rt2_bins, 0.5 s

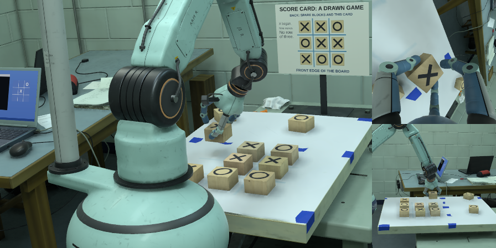R 468 207 89, 3 63 -77, 77 49 42, 53, tips 0 -39 147, 20 11 143, -35 22 146. Base. Camera -882 -836 657, 73 61 -31, 62 -78 -10

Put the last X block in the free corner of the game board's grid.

0 125 128 128 129 129 130 187 128 128 128 128 128 128 128 128 128 128 128 128
